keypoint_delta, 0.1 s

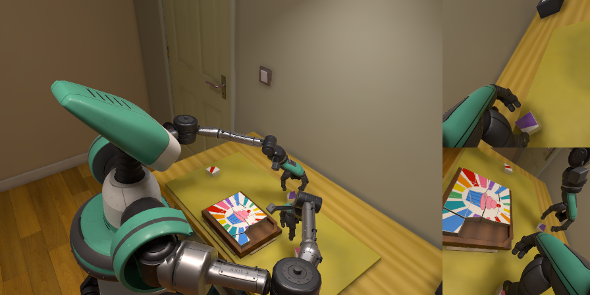R 215 853 772, 2 99 -10, -11 11 99, 49, tips 15 15 125, 24 79 125, 7 79 125, -10 40 66, -22 39 60. L 275 870 1009, 0 100 -1, -100 0 7, 47, tips 15 -16 124, 23 -78 125, 6 -78 125, -10 -40 66, -22 -39 59. Base. Camera 947, -1 55 83, 100 2 0

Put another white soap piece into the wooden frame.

R508501483525503515483499504t500500500i500501500m500500500r500500500l500500500 L500499500504501500495501502t500500500i500501500m500501500r500500500l500500500 B500500500
